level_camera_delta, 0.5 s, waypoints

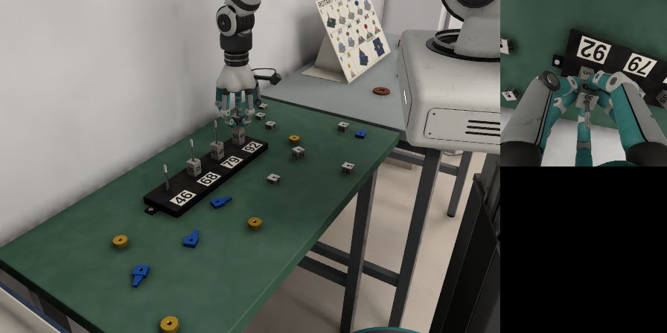R -39 510 1057, 0 100 0, -95 0 -32, 25, tips 0 -19 146, 19 -6 147, 13 19 148, -11 17 147, -17 -6 147. Base. Camera 599, -1 53 85, 100 2 0

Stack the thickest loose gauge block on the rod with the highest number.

R500460500500500500519t500489500i509497499m504505499r495506500l489498500 B500500500
